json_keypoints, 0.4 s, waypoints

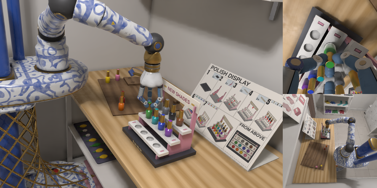R 344 -380 147, 7 1 -100, 100 0 7, 10, tips 0 -13 145, 12 7 145, -11 6 145. Base. Camera -201 -1143 626, 50 76 -42, 86 -51 10
{"arm": {"points": [336.5, -380.7, 266.9, 329.7, -379.7, 146.2, 359.2, -379.7, 148.2], "thumb": [0.0, -12.8, 145.2], "index": [11.5, 6.8, 145.2], "middle": [-10.6, 6.0, 145.5]}, "base": [0.0, 0.0, 0.000]}

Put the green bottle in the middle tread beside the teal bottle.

{"arm": {"points": [337.9, -379.5, 261.8, 329.2, -379.1, 141.0, 361.0, -379.1, 142.9], "thumb": [0.0, 6.6, 134.2], "index": [-12.5, -7.7, 127.7], "middle": [13.5, -8.9, 127.9]}}
